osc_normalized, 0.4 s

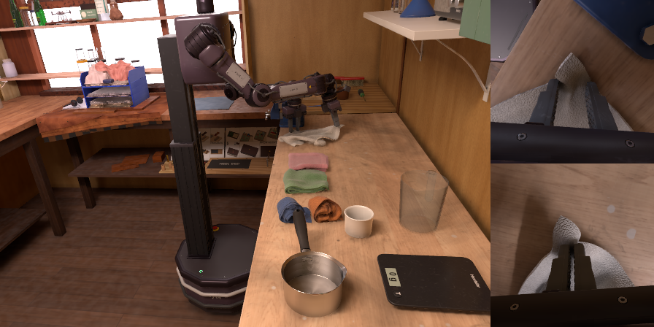R 604 62 945, 27 5 -96, 25 -97 2, 4. L 407 140 896, -2 5 -100, 87 49 0, 29. Base. Camera 407 -1594 1514, -14 90 -42, 99 11 -7

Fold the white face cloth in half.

[0.000, 0.000, 0.000, 0.000, 0.000, 0.000, 1.00, -0.002, -0.005, -0.001, -0.005, -0.005, 0.000, 0.60, 0.000, 0.000, 0.000]
